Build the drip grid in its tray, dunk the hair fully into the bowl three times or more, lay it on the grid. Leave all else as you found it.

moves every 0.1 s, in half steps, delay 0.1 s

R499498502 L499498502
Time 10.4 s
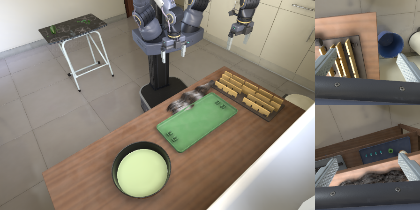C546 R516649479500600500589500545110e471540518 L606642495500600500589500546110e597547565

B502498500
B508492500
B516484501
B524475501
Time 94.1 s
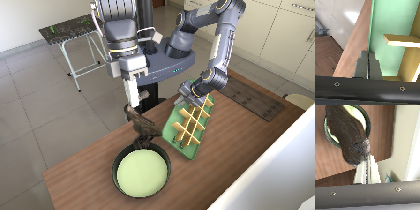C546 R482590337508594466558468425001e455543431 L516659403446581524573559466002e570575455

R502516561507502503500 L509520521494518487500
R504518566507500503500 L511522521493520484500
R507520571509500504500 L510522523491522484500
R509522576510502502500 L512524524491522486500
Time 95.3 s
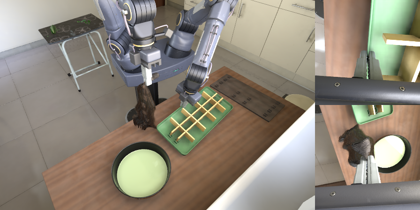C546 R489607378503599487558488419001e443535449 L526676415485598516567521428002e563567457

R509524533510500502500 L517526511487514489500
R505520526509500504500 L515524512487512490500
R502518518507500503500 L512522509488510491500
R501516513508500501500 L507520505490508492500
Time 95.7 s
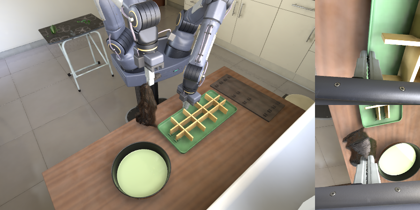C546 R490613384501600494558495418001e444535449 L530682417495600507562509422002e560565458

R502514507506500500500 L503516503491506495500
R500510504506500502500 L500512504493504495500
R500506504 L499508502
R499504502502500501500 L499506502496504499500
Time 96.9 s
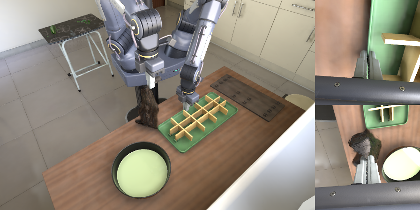C546 R490617385500600500558500418001e447536447 L530685417500600500561500421002e554563457

R501496503
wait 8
R513496505
R528494506
R541492510
R544490508
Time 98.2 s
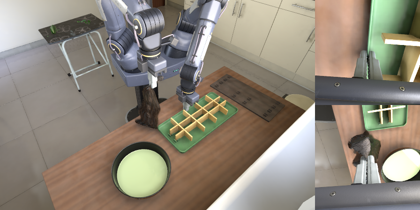C546 R493616386500600500558500418001e448536447 L530685417500600500561500421002e554563457

R538484506498500499500
R525478503496500499500
R516474504494500498500
R509472504495500496500
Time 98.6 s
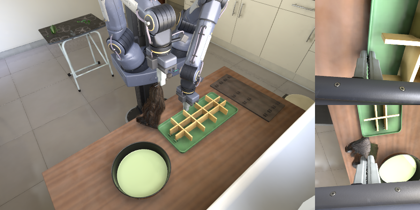C546 R500614386500600499558499418001e452536446 L530685417500600500561500421002e554563457

R508472501495500496500
R508472501
R508472501496500499500
R506472500494500498500
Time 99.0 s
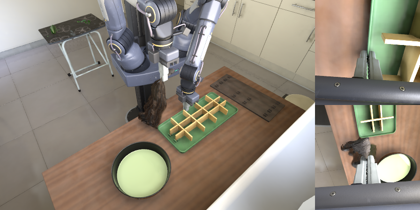C546 R503608386503600496558495418001e450536448 L530685417500600500561500421002e554563457

R506470502494500498500
R507470503496500499500
R507472503497500497500
R506478500497500497500
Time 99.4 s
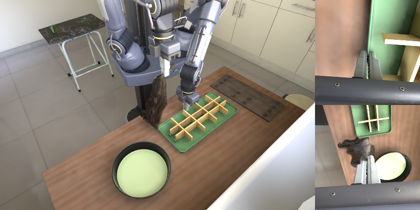C546 R504604386504600493557492419001e449535449 L530685417500600500561500421002e554563457

R504484501496500499500
hold
hold
hold
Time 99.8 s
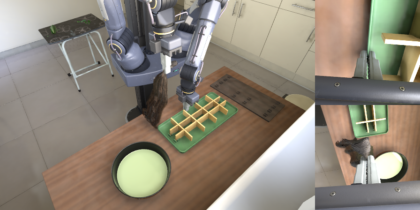C546 R505601386506599491557489419001e449535449 L530685417500600500561500421002e554563457

hold
hold
R503494503
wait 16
R499486502498500499500
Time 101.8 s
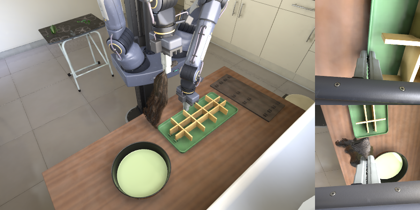C546 R505601386506599491557489419001e449535449 L530685417500600500561500421002e554563457

R496478500496500499500
R494472498494500498500
R494472498493500497500
R496470499493500497500
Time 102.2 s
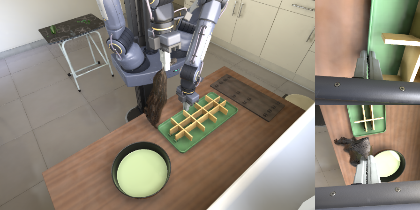C546 R504597386507599488557487419001e447535450 L530685417500600500561500421002e554563457

R496470499495500496500
R494470498495500496500
R494470498493500497500
R494470498493500497500
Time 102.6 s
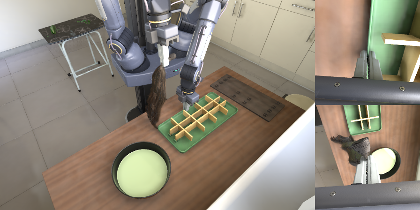C546 R503592385510598484557482420001e445535451 L530685417500600500561500421002e554563457

R496470499494500498500
R494470500494500498500
R496470500493500497500
R496470500493500497500
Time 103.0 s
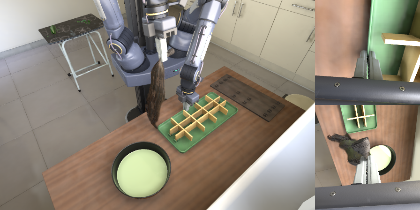C546 R502587384511597480556477420001e442535453 L530685417500600500561500421002e554563457

R496474499494500498500
R498482499
R499490502
hold
